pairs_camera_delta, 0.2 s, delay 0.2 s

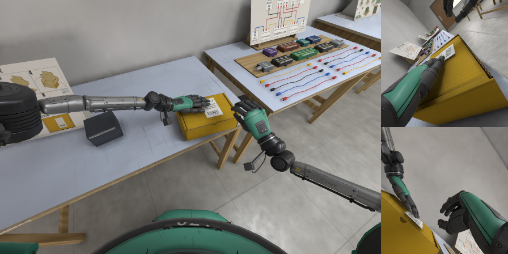R 172 -57 537, -33 -44 83, -34 -77 -54, 14, tips 15 32 124, 21 61 125, 4 61 125, -12 62 121, -28 64 109. L 2 -52 673, 27 44 86, -85 52 1, 29, tips 56 -104 74, 26 -143 97, 5 -153 102, -19 -144 98, -40 -123 85. Base. Head 1 48. Camera 1326, 0 -60 -80

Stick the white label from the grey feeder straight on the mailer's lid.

R: position x=+0 y=-1 z=+4 rotation rx=-0.1 ry=+0.0 rz=+0.0 grip=-1 thumb thumb_x=+0 thumb_y=+1 thumb_z=+0 index index_x=+0 index_y=+0 index_z=+0 middle middle_x=+0 middle_y=+0 middle_z=-1 ring ring_x=+0 ring_y=+0 ring_z=+0 little little_x=+1 little_y=-1 little_z=+0 | L: position x=-3 y=+10 z=+12 rotation rx=-2.8 ry=-2.5 rz=+1.3 grip=-15 thumb thumb_x=+0 thumb_y=+0 thumb_z=+0 index index_x=+0 index_y=+4 index_z=+4 middle middle_x=-6 middle_y=+16 middle_z=+14 ring ring_x=+2 ring_y=+3 ring_z=+4
